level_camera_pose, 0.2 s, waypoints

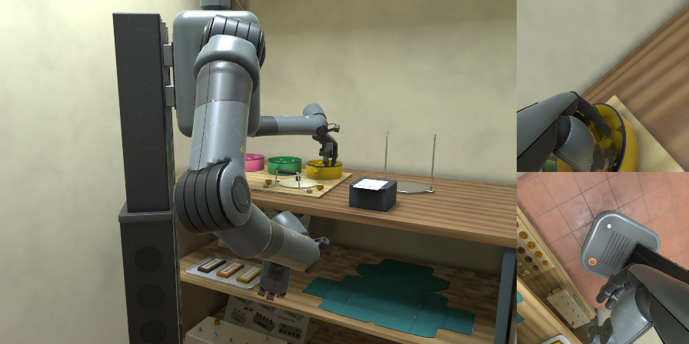R 47 493 1035, 0 36 93, -24 91 -34, 35, tips 17 21 124, 26 72 125, 6 73 124, -15 73 121. L 269 338 1689, -1 100 -1, -54 -1 -84, 10, tips 17 -28 123, 25 -65 125, 6 -44 72, -13 -40 64. Base. Camera 1244, 0 21 98, 100 1 0
R512623509500536593476591466035t500500500i500500500m500500500r500500500 L567585672499600499446499416010t500500500i500500500m500500500r500500500 B500500500

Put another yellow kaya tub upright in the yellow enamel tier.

L566578672499600499447499415010m500500503r500500502
